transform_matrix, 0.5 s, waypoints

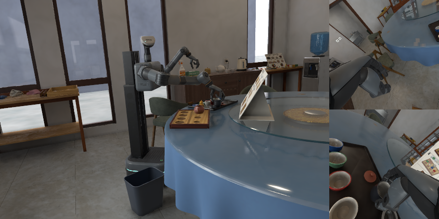R 665 -140 821, 0 0 -100, 99 14 0, 52, tips 17 12 124, 27 80 125, 6 80 125, -13 40 67. L 375 554 1046, -1 0 -100, -99 -11 1, 22, tips 17 -28 123, 25 -66 125, 6 -66 124, -13 -40 67. Base. Camera 820 -2041 1212, -29 93 -23, 96 29 -7
right matrix: -0.140 0.990 -0.003 0.665 0.990 0.140 -0.001 -0.140 0.000 -0.003 -1.000 0.821; gripper: 0.052; thumb: 0.017 0.012 0.124; index: 0.027 0.080 0.125; middle: 0.006 0.080 0.125; ring: -0.013 0.040 0.067
left matrix: 0.113 -0.994 -0.006 0.375 -0.994 -0.113 -0.001 0.554 0.000 0.006 -1.000 1.046; gripper: 0.022; thumb: 0.017 -0.028 0.123; index: 0.025 -0.066 0.125; middle: 0.006 -0.066 0.124; ring: -0.013 -0.040 0.067
base: 0.000 0.000 0.000

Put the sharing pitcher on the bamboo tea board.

right matrix: -0.100 0.995 -0.005 0.661 0.995 0.100 0.000 -0.147 0.001 -0.005 -1.000 0.862; gripper: 0.035; thumb: 0.018 0.025 0.123; index: 0.026 0.073 0.124; middle: 0.006 0.073 0.123; ring: -0.013 0.040 0.062
left middle: 0.006 -0.067 0.124
